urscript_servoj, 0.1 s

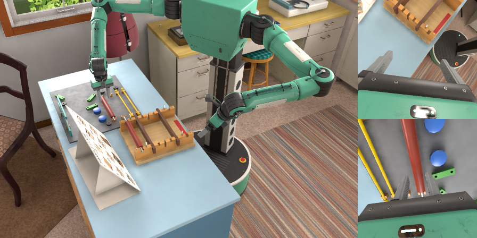R joints 88 69 -119 104 81 -60 -22, 496 -435 77, 0 1 -100, 87 -50 0, 38. L joints 76 61 -83 103 108 -67 -56, 562 244 237, -2 -53 -85, -100 4 1, 110. Torso joints 780. Base. Camera 1602 760 1267, -64 -41 -65, -54 84 0
servoj([1.5323, 1.2045, -2.0799, 1.8206, 1.4107, -1.0428, -0.3886]) # right
rq_move(167) # right
servoj([1.3195, 1.0586, -1.4403, 1.8048, 1.8829, -1.1713, -0.9710]) # left
rq_move(0) # left
set_torso([0.780])
set_base([0.000, 0.000, 0.0000])

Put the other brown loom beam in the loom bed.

servoj([1.5089, 1.1705, -2.1300, 1.7867, 1.3858, -0.9689, -0.3599]) # right
servoj([1.3216, 1.0594, -1.4394, 1.8066, 1.8840, -1.1732, -0.9692]) # left
set_torso([0.779])
